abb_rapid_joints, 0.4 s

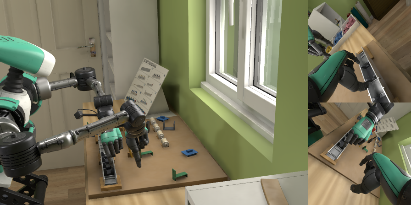R joints 126 75 -100 100 126 -73 -70, 521 -280 140, 16 0 -99, 1 100 0, 44, tips 15 6 125, 15 87 125, 6 44 74, -10 40 66, -21 39 60. L joints 113 20 -94 106 91 -48 -6, 442 -135 78, 12 -1 -99, 1 100 -1, 44, tips 15 -6 124, 14 -86 125, 6 -45 66, -10 -42 57, -21 -40 52. Torso joints 118. Base. Camera 377 -1413 686, 17 94 -30, 98 -19 -4
T_ROB_R: MoveAbsJ [125.7,75.1,-100.0,100.4,126.4,-73.3,-70.3], vmax, fine, tool0;
T_ROB_R: g_MoveTo 44.2;
T_ROB_R: Set_thumb [15.1,6.3,124.5];
T_ROB_R: Set_index [15.0,87.4,125.2];
T_ROB_R: Set_middle [6.2,43.6,74.4];
T_ROB_R: Set_ring [-9.9,40.1,66.3];
T_ROB_R: Set_little [-21.5,38.9,59.6];
T_ROB_L: MoveAbsJ [113.0,20.3,-94.4,105.9,91.5,-48.3,-6.4], vmax, fine, tool0;
T_ROB_L: g_MoveTo 44.0;
T_ROB_L: Set_thumb [14.6,-6.1,124.3];
T_ROB_L: Set_index [14.4,-85.7,125.2];
T_ROB_L: Set_middle [6.1,-44.6,65.9];
T_ROB_L: Set_ring [-9.9,-42.4,57.2];
T_ROB_L: Set_little [-21.3,-40.1,52.5];
Set_torso [118.2];
Set_base [0.0,0.0,0.0];

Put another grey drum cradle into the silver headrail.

T_ROB_R: MoveAbsJ [125.6,75.1,-100.1,100.3,126.4,-73.2,-70.3], vmax, fine, tool0;
T_ROB_R: g_MoveTo 44.1;
T_ROB_R: Set_thumb [14.6,6.6,124.1];
T_ROB_R: Set_index [14.6,87.0,124.9];
T_ROB_R: Set_middle [6.5,43.6,74.6];
T_ROB_R: Set_ring [-10.2,40.2,66.5];
T_ROB_R: Set_little [-21.2,38.9,59.4];
T_ROB_L: MoveAbsJ [116.2,26.9,-94.2,106.1,91.5,-49.9,-1.5], vmax, fine, tool0;
T_ROB_L: g_MoveTo 45.2;
T_ROB_L: Set_thumb [14.6,-5.4,124.3];
T_ROB_L: Set_index [14.5,-87.3,125.1];
T_ROB_L: Set_middle [6.1,-43.8,73.6];
T_ROB_L: Set_ring [-9.9,-40.6,64.9];
T_ROB_L: Set_little [-21.6,-39.5,56.3];
Set_base [0.0,-0.1,0.0];
